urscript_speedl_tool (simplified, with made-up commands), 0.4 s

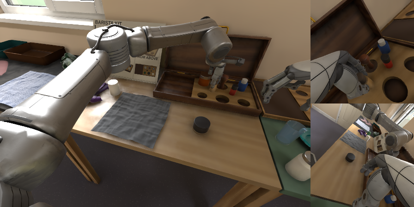R 377 267 305, 0 100 0, -87 0 49, 75, tips 11 5 134, 26 97 135, 7 97 135, -11 43 71. L 273 363 551, 3 100 0, -52 1 -85, 20, tips 15 -31 134, 26 -67 136, 7 -66 135, -11 -46 60. Base. Head 17 41. Camera 431, 0 66 75, 100 0 0

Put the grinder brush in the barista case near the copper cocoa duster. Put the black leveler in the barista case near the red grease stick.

right: speedl(in_tool([0.000, 0.000, 0.000, 0.00, 0.00, 0.00]), a=5)
right: rq_move(69)
right: set_thumb([0.000, 0.000, 0.000])
right: set_index([0.000, 0.000, 0.000])
right: set_middle([0.000, 0.000, 0.000])
right: set_ring([0.000, 0.000, 0.000])
left: speedl(in_tool([0.001, -0.001, 0.024, 0.00, 0.00, 0.00]), a=5)
left: rq_move(242)
left: set_thumb([0.000, 0.000, 0.000])
left: set_index([0.000, 0.000, 0.000])
left: set_middle([0.000, 0.000, 0.000])
left: set_ring([0.000, 0.000, 0.000])
set_base([0.000, 0.000, 0.000])
set_head([0.00, 0.00])
